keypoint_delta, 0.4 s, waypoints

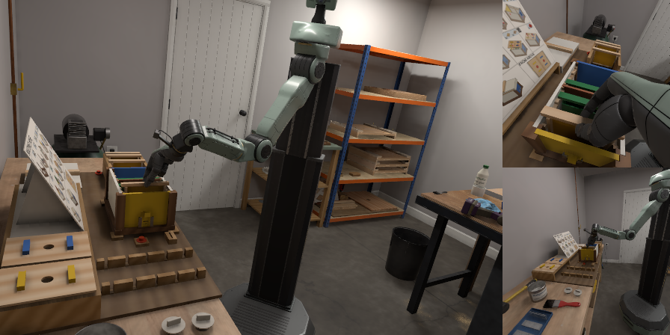R -301 478 1213, -35 91 -24, -41 8 91, 3, tips 21 41 148, 23 72 150, 8 54 75, -13 52 67. Base. Camera 679, 4 29 96, 99 -15 0

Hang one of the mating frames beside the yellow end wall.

R500529503500498498503499490t503516495i502483494m500500500r500500500 B500500500
